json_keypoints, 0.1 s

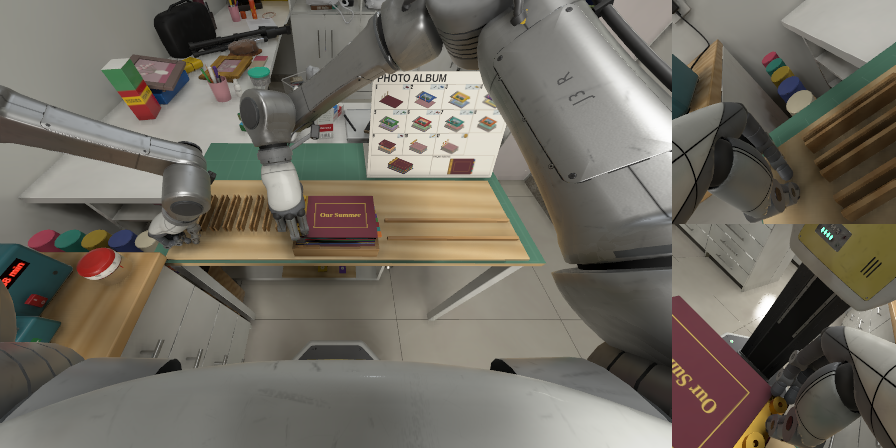R 420 87 113, 0 0 -100, -98 -22 0, 19, tips 16 33 134, 25 68 136, 7 69 135, -10 44 71. L 431 386 24, 0 0 -100, 0 -100 0, 0, tips 17 -41 133, 18 -62 134, 7 -47 79, -11 -44 69. Base. Head 0 55. Camera 126 1 537, 57 0 -82, 0 -100 0
{"right": {"points": [420.2, 86.9, 233.4, 439.5, 91.0, 113.4, 401.0, 82.4, 113.4], "thumb": [15.6, 32.9, 134.3], "index": [25.2, 68.1, 135.5], "middle": [6.5, 68.9, 134.9], "ring": [-10.3, 43.5, 71.0]}, "left": {"points": [430.7, 385.8, 143.9, 431.1, 375.6, 23.9, 431.1, 395.6, 23.9], "thumb": [17.0, -40.7, 133.1], "index": [17.6, -61.9, 134.1], "middle": [6.7, -47.1, 79.1], "ring": [-10.7, -43.7, 69.5]}, "base": [0.0, 0.0, 0.000], "head": [0.000, 0.959]}

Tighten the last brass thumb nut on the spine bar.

{"right": {"points": [420.3, 87.9, 232.6, 435.3, 90.3, 112.6, 405.2, 84.9, 112.6], "thumb": [16.6, 37.6, 134.3], "index": [25.3, 63.4, 135.5], "middle": [6.5, 65.0, 134.9], "ring": [-10.4, 43.5, 71.1]}, "left": {"points": [430.9, 386.0, 138.8, 430.8, 374.4, 18.8, 430.8, 397.5, 18.8], "thumb": [16.7, -36.6, 134.1], "index": [17.0, -65.6, 135.2], "ring": [-10.7, -43.7, 69.2]}, "base": [0.0, 0.1, 0.000], "head": [-0.001, 0.958]}
